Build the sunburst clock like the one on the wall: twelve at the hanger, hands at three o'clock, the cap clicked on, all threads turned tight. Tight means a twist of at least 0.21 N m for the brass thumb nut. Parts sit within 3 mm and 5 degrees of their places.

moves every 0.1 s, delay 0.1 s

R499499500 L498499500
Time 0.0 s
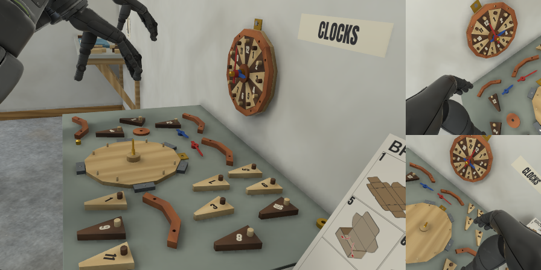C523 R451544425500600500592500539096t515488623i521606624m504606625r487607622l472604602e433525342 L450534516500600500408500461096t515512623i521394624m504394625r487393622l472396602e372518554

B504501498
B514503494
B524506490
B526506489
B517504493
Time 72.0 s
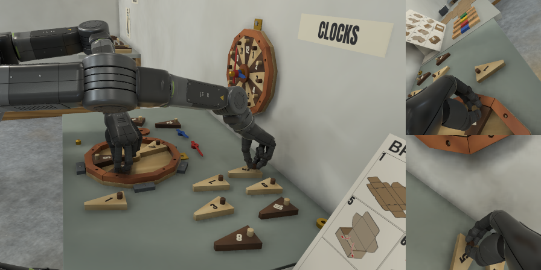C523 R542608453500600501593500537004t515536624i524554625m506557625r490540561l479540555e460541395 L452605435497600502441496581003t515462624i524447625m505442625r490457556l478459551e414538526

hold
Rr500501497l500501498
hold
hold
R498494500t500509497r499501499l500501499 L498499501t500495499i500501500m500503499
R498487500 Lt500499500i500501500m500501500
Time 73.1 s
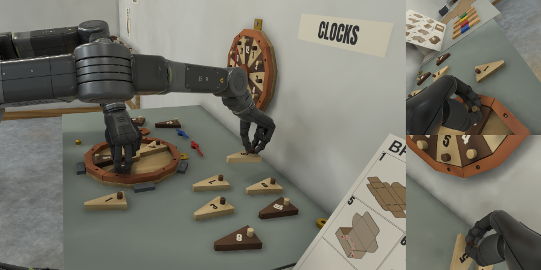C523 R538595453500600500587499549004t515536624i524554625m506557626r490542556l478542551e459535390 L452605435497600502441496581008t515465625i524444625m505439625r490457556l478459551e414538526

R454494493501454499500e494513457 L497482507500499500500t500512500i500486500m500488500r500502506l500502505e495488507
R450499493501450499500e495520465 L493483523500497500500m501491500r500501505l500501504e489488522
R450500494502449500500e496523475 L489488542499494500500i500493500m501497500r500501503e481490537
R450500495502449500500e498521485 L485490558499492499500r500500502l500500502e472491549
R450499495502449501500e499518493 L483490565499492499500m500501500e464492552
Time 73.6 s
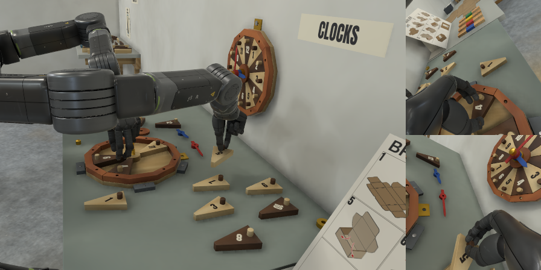C523 R516593449501600503525497597004t515536624i524554625m506557626r490542556l478542551e456541371 L450598446497600501437497578032t515477625i524430625m506429625r490459561l478460555e410533534

R450499494502449501500e501513501 L482489567500491499500r500500502
R450500494502450502500e503510507 L482489565500491500500r500500502l501500502
R451500494502450502500e503508510 L483489564500491500500
R450501494502449502500e506507516 L483490566500491500500r500500502
R451499495501449502500e506504519 L483489566500491500500l500500501
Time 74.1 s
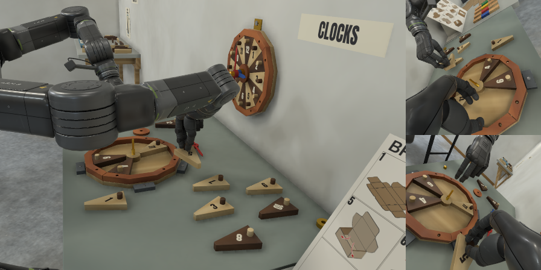C523 R492593446497600506443493582004t515536624i524554625m506557626r490542556l478542551e457547370 L441593479499600500426499567033t515477625i524430625m506429625r490459564l479460558e388530560

R451499495500449503500e505502520 L482489566500492500500r500500502
R450500494500449503500e505502520 L482490566501492500500r500501501l500501501
R450500494500449503500e504501519 L483490566501491499500r500501501
R451500494500450503500e504500519 L483489563500491499500
R451501494499449502500e504494521 L484491560500492500500
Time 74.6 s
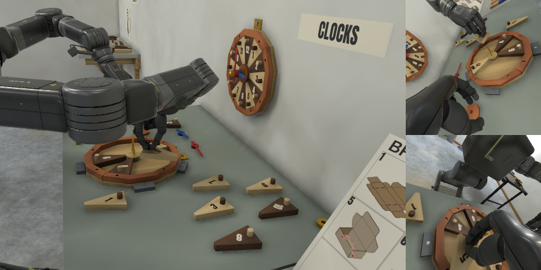C523 R468593443490600502401490510004t515536624i524554625m506557626r490542556l478542551e459547378 L433588512500600500416500555033t515477625i524430625m506429625r490460566l479461559e358533577

R451500495499449502500e502478522 L488492545500494500500
R451499495498451502500e500465526 L493494527501496500500
R454499494498454502500e498461529 L497497511
R460501494498460502500e496465527
R474506495499474502500e497480519 L500499499
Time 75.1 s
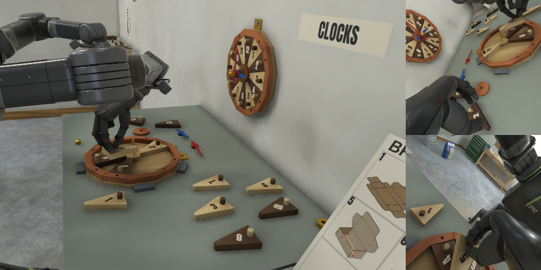C523 R445593440491599491426488434004t515536624i524554625m506557626r490542556l478542551e459536389 L429586529500600500412500548033t515477625i524430625m506429625r490460566l479461559e341538580

R488509497499487501500e499494510
R496509497e501503503
Re500501502
Rm500494497r500501500
hold
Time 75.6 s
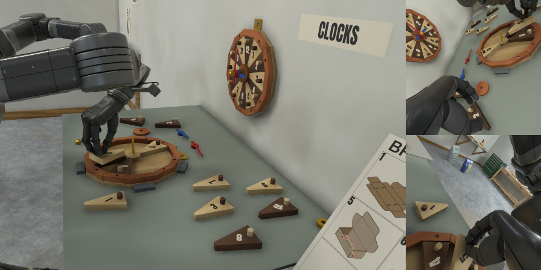C523 R440596439492599488439486422004t515536624i524554625m506557626r490542556l478542551e458532394 L429586529500600500412500548033t515477625i524430625m506429625r490460566l479461559e341538580

hold
hold
hold
R501499498 L501498497
hold
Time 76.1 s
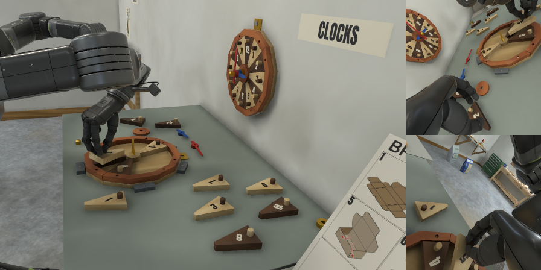C523 R440596439492599488439486422004t515536624i524554625m507557625r490543556l478542551e458532394 L429586529500600500412500548033t515477625i524430625m506429625r490460566l479461559e341537580

hold
hold
hold
R501502497503502501500
R502504495504503501500
R501507495
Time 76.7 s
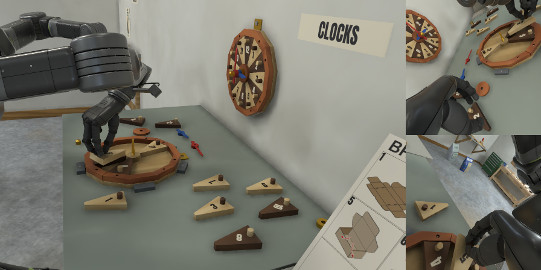C523 R441597439491599490438486422004t515536624i524554625m507557625r490543556l478542551e458532393 L429586528500600500412500548033t515477625i524430625m506429625r490460566l479461559e341537580

R500508497502501500500
R500508500
R501505501501500499500
R502503502502500498500
R502501503503500498500
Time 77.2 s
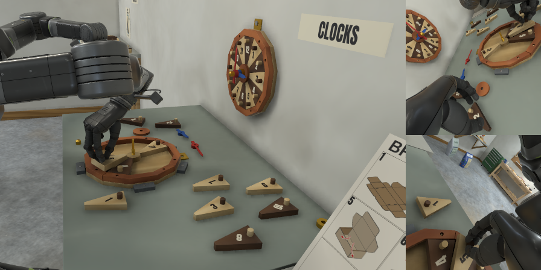C523 R441601439491599493437489423004t515536624i524554625m507557625r490543556l478542551e459534391 L429586528500600500412500548033t515477625i524430625m506429625r490460566l479461559e341537580

R502501502502500498500
R501501501502500498500
R500503500503500498500
R499506498504500497500
R498509496505500496500
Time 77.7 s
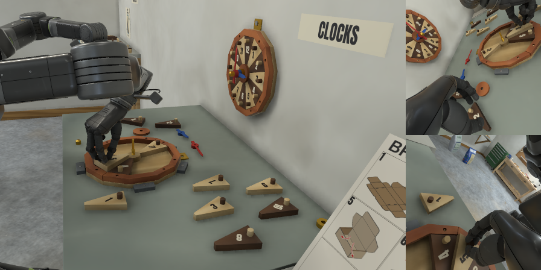C523 R442602440494600498437495423004t515536624i524554625m507557625r490543556l478542551e459535390 L429586528500600500412500548033t515477625i524430625m506429625r490460566l479461559e341537580

R498510496505500496500e499499492
R498506497504500497500e499497495
Re500500497
R499500499
hold
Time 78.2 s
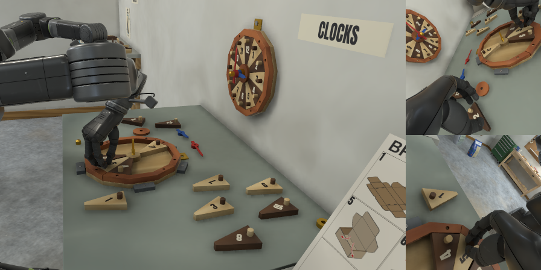C523 R442605439499600504436502423004t515536624i524553625m507556625r490543556l478542551e459535387 L429586528500600500412500548033t515477625i524430625m506429625r490460566l479461559e341538580

hold
Rt501505499i500499500m500497499
R500499499t500499500i500500501m500499500
Ri500501500m500501500
R500499499t500498500i500502500m500502500
R499497499t500498500i500504500m500502500
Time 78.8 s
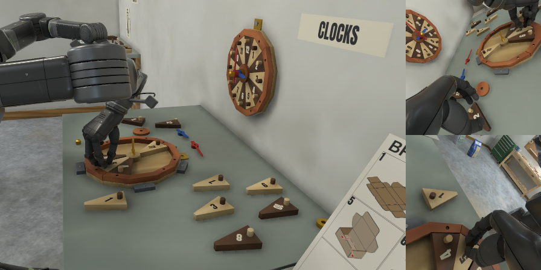C523 R442605440499600504436502423007t515534625i524554626m507558626r490543556l478542551e459535387 L429586528500600500412500548033t515477625i524430625m506429625r490460566l479461559e341538580

R499493499t500498500i500504500m500503500
R499487498t500493500i500511500m500508500r500498503l500498503
R500483497500503500500t500491500i500512500m500510500r500497504l500499503
R503486491500514500500t500493500r500498506l501498506e496492484
R508493485500526500500i500505500l500500504e495497473
